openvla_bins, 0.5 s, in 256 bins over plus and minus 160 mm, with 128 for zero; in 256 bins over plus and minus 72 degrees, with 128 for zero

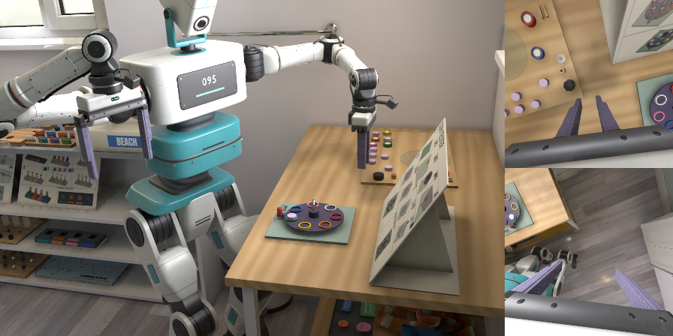R -292 -12 1201, 7 92 40, -72 32 -61, 128. L 340 -18 1657, 6 92 39, -39 38 -84, 34. Base. Camera 748, -7 -92 -40

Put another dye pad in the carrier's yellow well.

128 128 128 128 128 128 255 191 106 182 128 128 128 68 128 128 128
